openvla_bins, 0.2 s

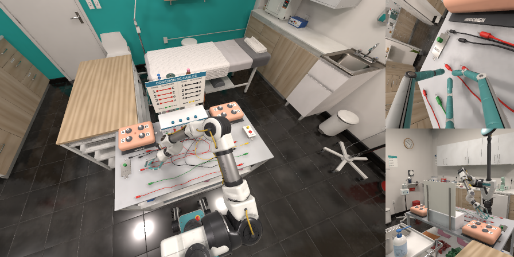R -319 271 933, -73 55 41, 62 26 74, 19, tips 0 -22 199, 11 7 200, -11 7 200. Base. Camera 974, 0 -55 -84

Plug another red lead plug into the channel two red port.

119 133 130 129 127 127 28 128 128 128 128 128 128 128 128 128 128 128 128
